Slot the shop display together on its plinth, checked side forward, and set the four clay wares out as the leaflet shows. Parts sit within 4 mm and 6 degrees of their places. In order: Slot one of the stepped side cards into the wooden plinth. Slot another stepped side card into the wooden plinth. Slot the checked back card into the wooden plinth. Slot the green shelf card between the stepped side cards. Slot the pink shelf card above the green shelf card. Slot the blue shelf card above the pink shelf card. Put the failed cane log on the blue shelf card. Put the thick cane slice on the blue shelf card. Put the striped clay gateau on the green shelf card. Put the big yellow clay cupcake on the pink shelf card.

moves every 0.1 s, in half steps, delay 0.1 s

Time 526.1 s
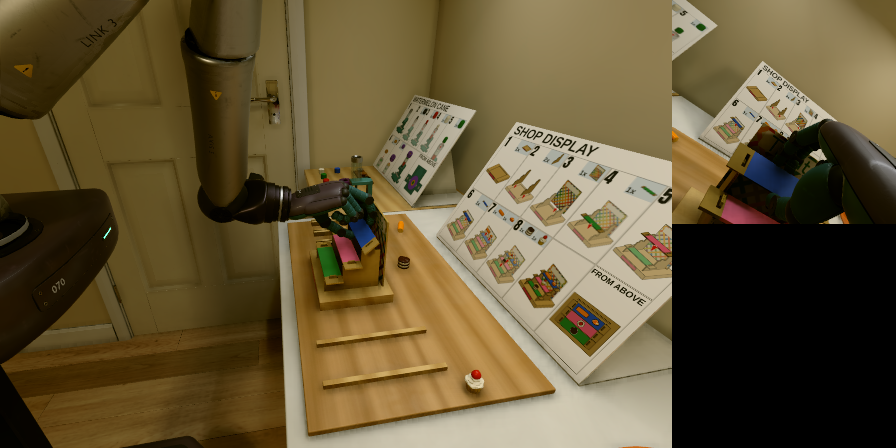C527 R509571384566574513573433512027t514525625i524568626m506569625r491540563l479539557e475474336

Rt500497500i500503500
Rt500497500m500502500
Rr500500502l500500502
hold
hold
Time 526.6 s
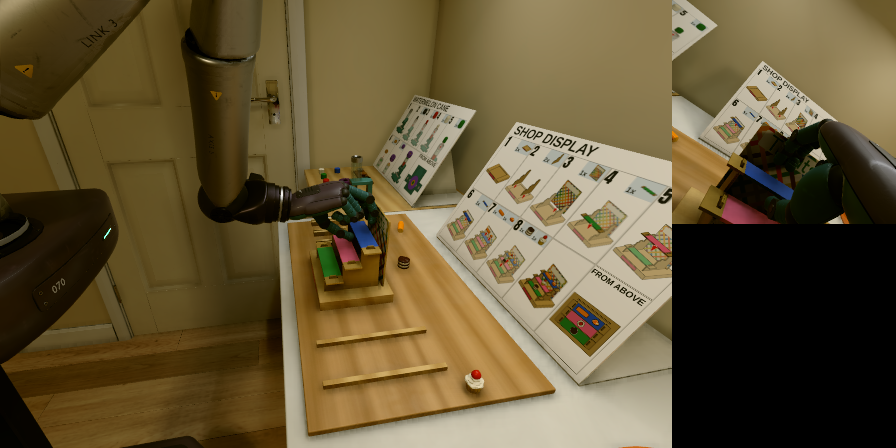C527 R509571384566574513573433512034t514522625i524571626m506572625r491540563l479539557e475474336

Ri499501500r500500502l500500501
Rt501500500l500500501
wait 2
R492492497t500490500i500510500m500510500
R485484496
R473468499500498500500
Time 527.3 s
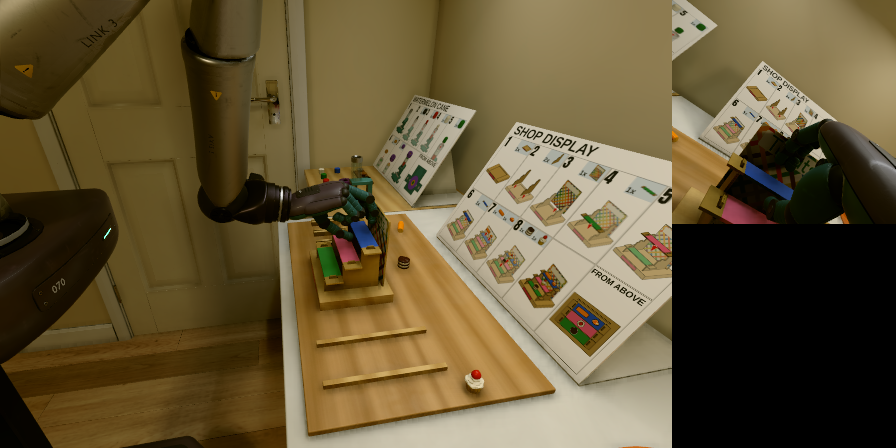C527 R509571384566574513573433512039t515520625i523574626m506574625r491540566l478539559e475473336

R464458507499494504500
R464458533496484512500
R472466562494474518500
R479472581490466523500
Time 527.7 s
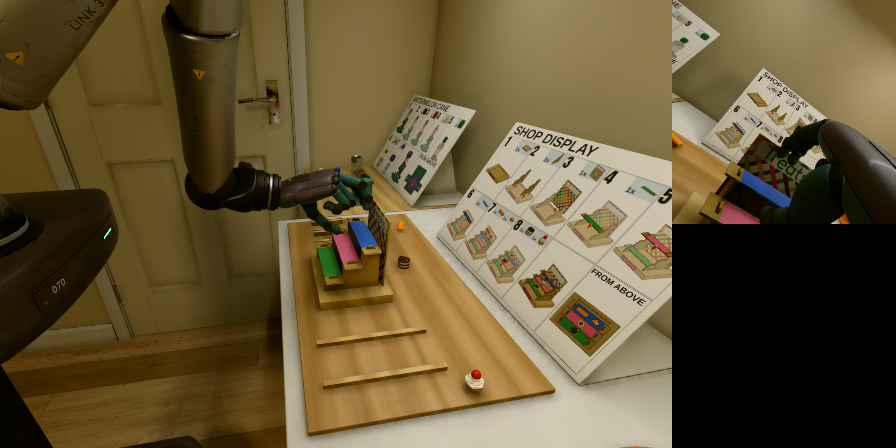C527 R504566386564576515574435515055t515512625i523582626m506582625r491540566l478539559e471467335

R485478590490462525500e458450479
R494484587487462526500e465460477
R505492583487462526500
R522500576486462524500
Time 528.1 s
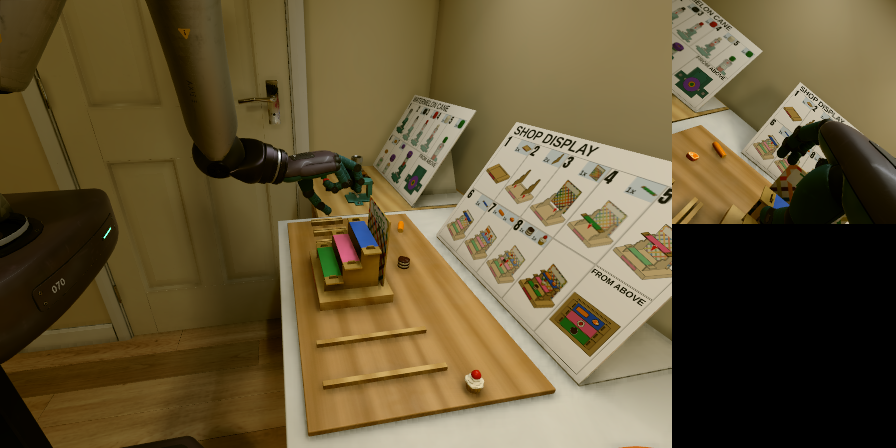C527 R501563400549585521578447533055t515512625i523582626m506582625r491540566l478539559e464459333

R536510567484460523500
R554522558481460521500
R567532551479462519500
R575540547479462519500
